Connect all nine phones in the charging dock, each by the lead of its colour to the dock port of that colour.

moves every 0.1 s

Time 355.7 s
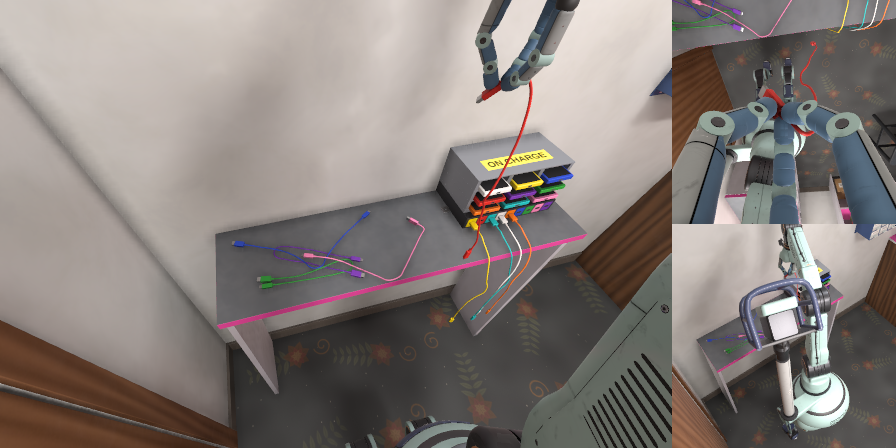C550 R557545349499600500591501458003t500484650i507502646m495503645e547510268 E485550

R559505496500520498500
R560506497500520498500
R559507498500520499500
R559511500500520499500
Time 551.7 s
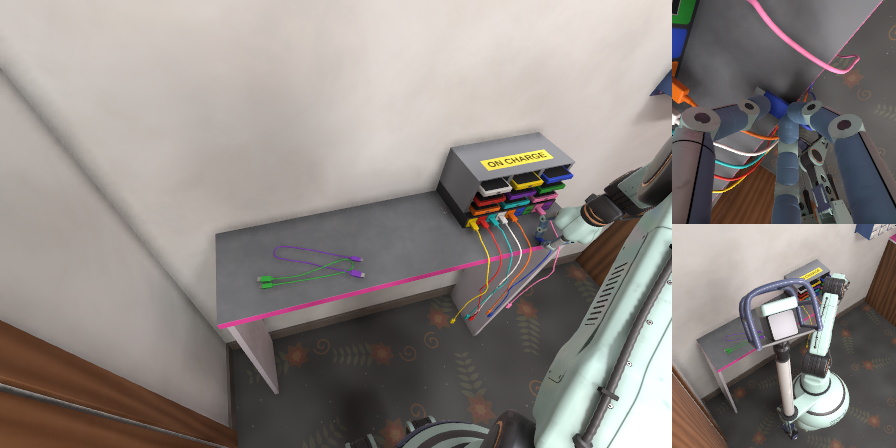C550 R640664375491597525532526409010t500478648i509507648m498506646e597552310 E485550

Rt500508497i510506499
Rt500510496i510505499m490505500
Rt500509496i512504500m488504499
Rt500506497i502500501m485503500
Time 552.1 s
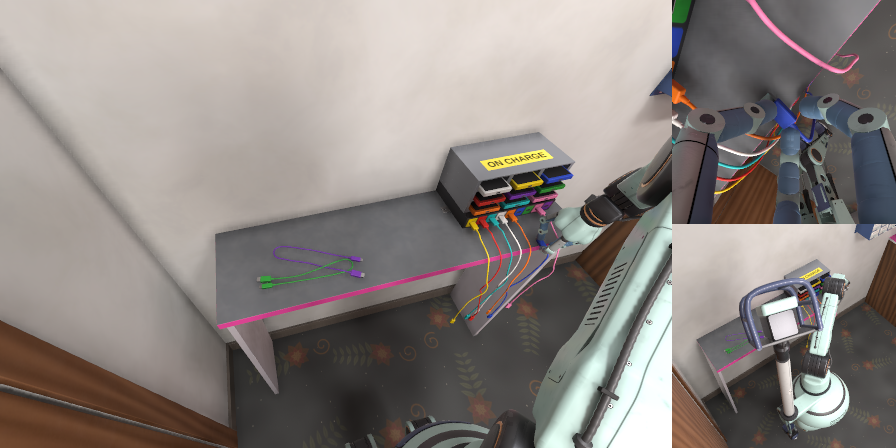C550 R640665374491597524532526409024t500485645i521513647m485515645e597552310 E485550

Rt500502499i497498502m484502502
hold
Rt500489504i495498500m509498502
Rt500483506i497499500m512498501
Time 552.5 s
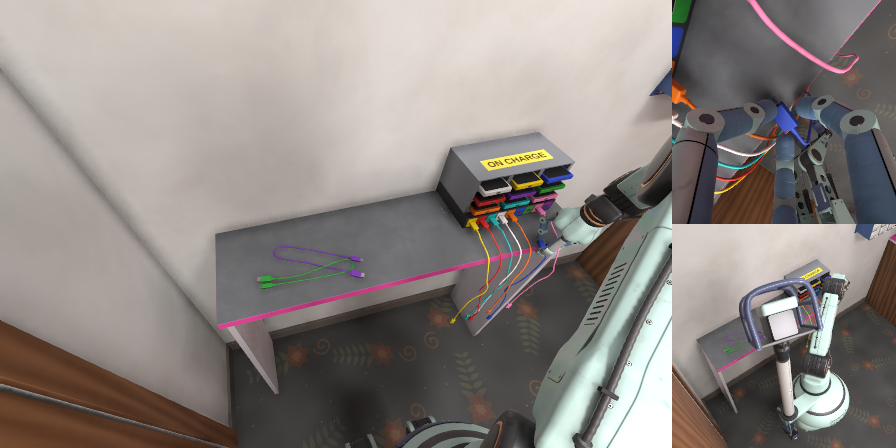C550 R640665374491597524532526409027t500481646i516511648m478515648e597552310 E485550

Rt500489504
Rt500500501m504498499
Rt500507498
hold
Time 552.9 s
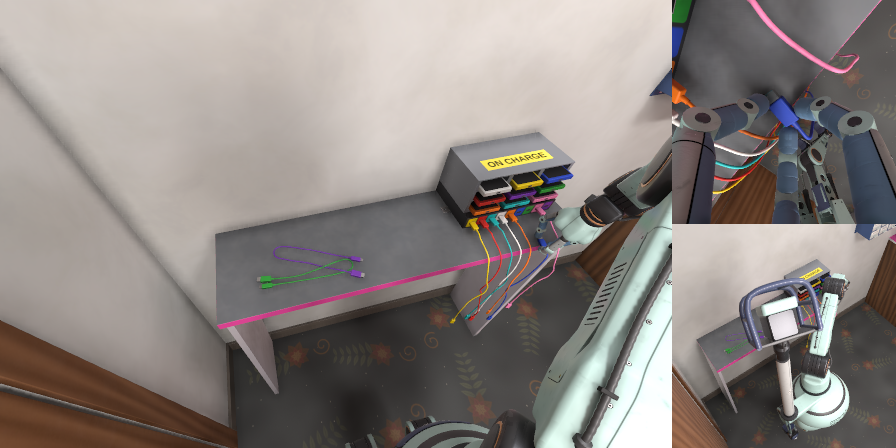C550 R640665374491597524532526409024t500478648i515510649m485513647e597552310 E485550

Rt500504498
Rt500504498
Rt500505497m500499500
Rt500505498
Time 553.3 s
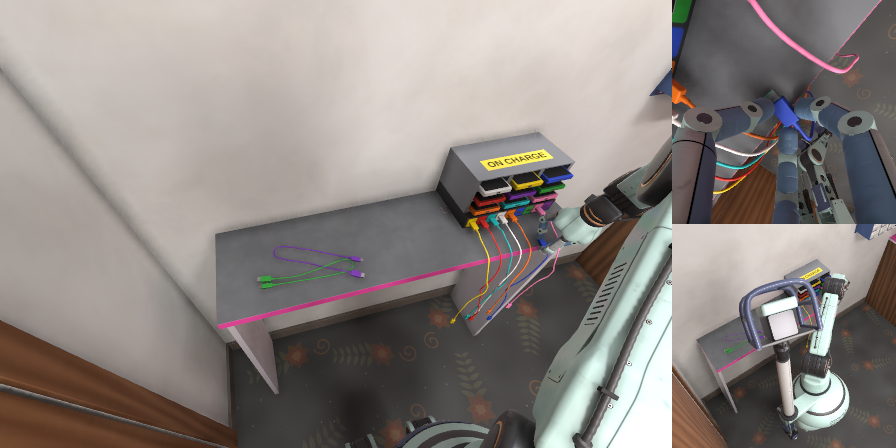C550 R640665374491597524532526409021t500483645i515510649m485513647e597552310 E485550

hold
Rt500499501
Rt500497502
hold
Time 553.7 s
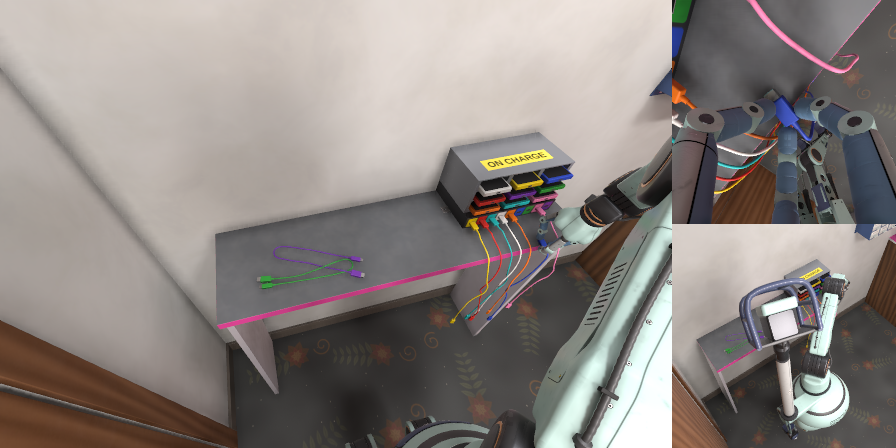C550 R640665374491597524532526409021t500483646i515510649m485513647e597552310 E485550

Rt500497501
Rt500496501
Rt500495501
hold
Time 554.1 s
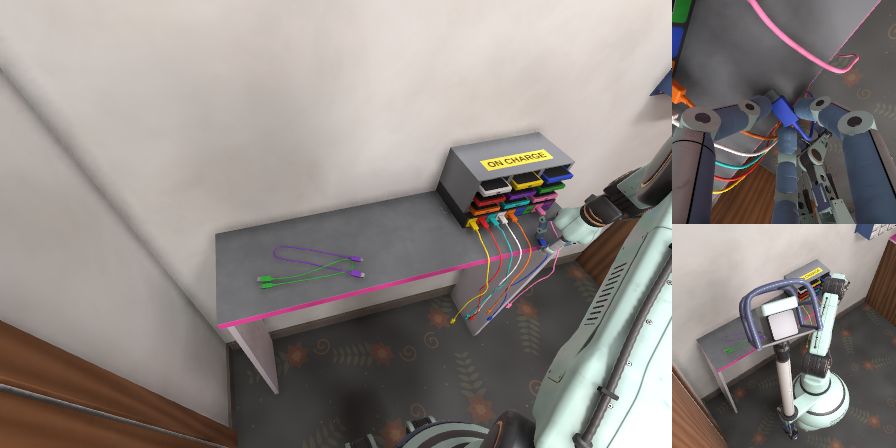C550 R640665374491597524532526409024t500478647i515510649m485513647e597552310 E485550

Rt500501500
hold
hold
Rt500504499
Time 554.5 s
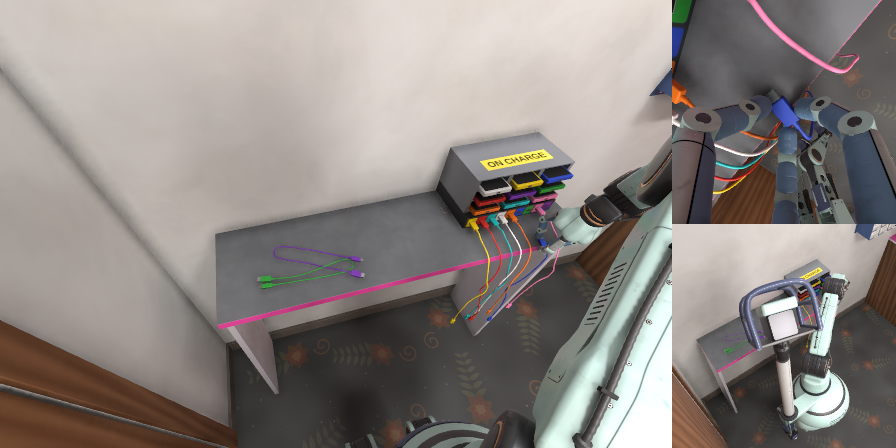C550 R640665374491597524532526409024t500479647i515510649m484513648e597552310 E485550

Rt500503498i497496498m503494499
Rm504490498
Rt500500498m506487497
Rt500497500i496497498m507488496
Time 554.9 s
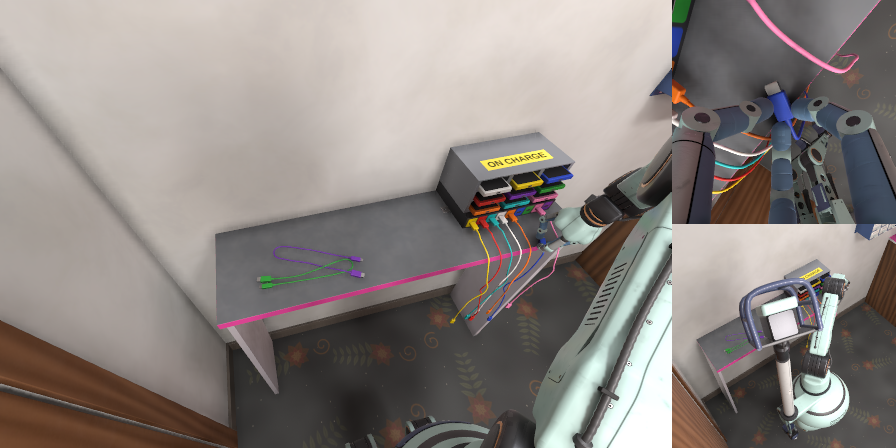C550 R640665374491597524532526409015t500481645i513508647m488502646e597552310 E485550

Rt500497501i494496497m505494497
Rt500498501i493495496m499504500
Ri498498499m497508502
Ri501500501m496508503
